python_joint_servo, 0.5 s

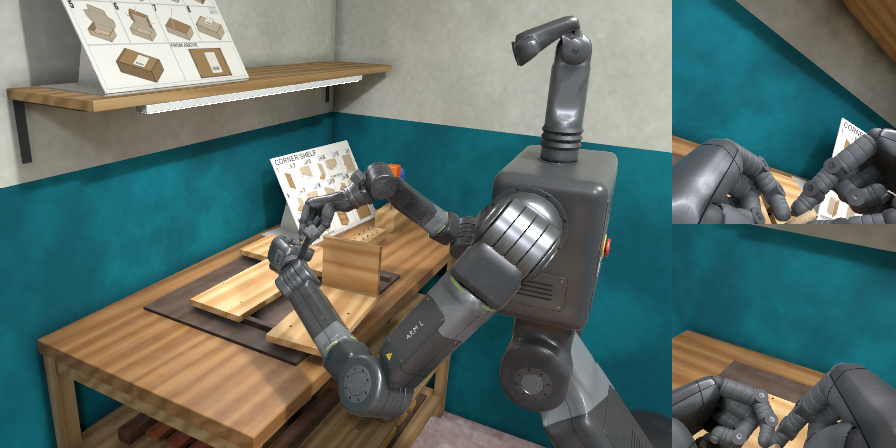R joints 40 25 -31 111 31 -72 51, 539 -71 194, 19 48 -86, 98 -1 21, 0, tips 15 36 124, 16 55 126, 6 44 66, -10 41 59, -21 41 53. L joints 31 14 -35 88 71 -25 32, 548 -64 172, 4 -97 -24, -98 1 -20, 0, tips 18 -33 107, 20 -53 108, 6 -44 68, -10 -42 61, -21 -40 54. Torso joints 313. Base. Camera -106 1038 689, 43 -84 -34, -88 -47 3
right.servo_j([0.690, 0.429, -0.542, 1.937, 0.542, -1.263, 0.892])
right.gripper.move(0.000)
right.move_thumb(0.015, 0.036, 0.124)
right.move_index(0.016, 0.055, 0.126)
right.move_middle(0.006, 0.044, 0.066)
right.move_ring(-0.010, 0.041, 0.059)
right.move_little(-0.021, 0.041, 0.053)
left.servo_j([0.546, 0.244, -0.613, 1.541, 1.236, -0.439, 0.550])
left.gripper.move(0.000)
left.move_thumb(0.018, -0.033, 0.107)
left.move_index(0.020, -0.053, 0.108)
left.move_middle(0.006, -0.044, 0.068)
left.move_ring(-0.010, -0.042, 0.061)
left.move_little(-0.021, -0.040, 0.054)
torso.move(0.313)
base.move(0.000, 0.000, 0.000)

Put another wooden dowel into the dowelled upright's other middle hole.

right.move_thumb(0.016, 0.041, 0.123)
right.move_index(0.017, 0.050, 0.124)
right.move_ring(-0.010, 0.042, 0.058)
left.servo_j([0.547, 0.243, -0.613, 1.541, 1.235, -0.440, 0.551])
left.gripper.move(0.016)
left.move_thumb(0.017, -0.024, 0.107)
left.move_index(0.018, -0.066, 0.108)
left.move_middle(0.006, -0.043, 0.073)
left.move_ring(-0.010, -0.042, 0.063)
left.move_little(-0.021, -0.040, 0.056)
